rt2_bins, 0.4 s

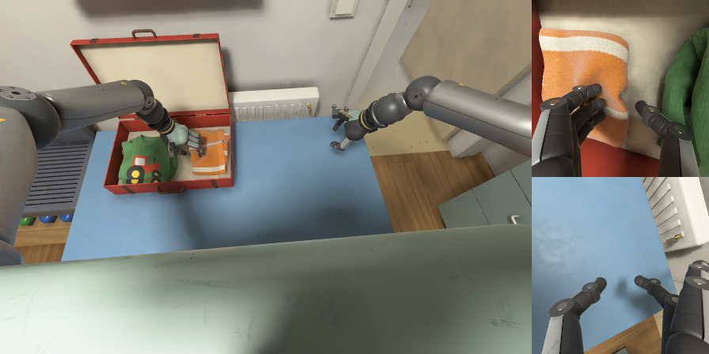R 581 -284 132, 32 30 -90, 93 -26 25, 40, tips 0 -29 145, 23 98 133, 0 28 146, -23 103 129. L 619 236 41, 0 -24 -97, -1 97 -24, 43, tips 0 31 145, 23 -35 146, 0 -29 146, -23 -29 147. Base. Head -5 64. Camera 118 -6 804, 43 -4 -90, -8 -100 0

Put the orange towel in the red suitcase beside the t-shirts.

0 128 128 128 128 128 128 173 128 128 128 128 128 128 128 128 128 128 128 128 128 132 130 137 128 128 170 128 128 128 128 132 128 128 128 128 128 128 128 128 128 128 128 128
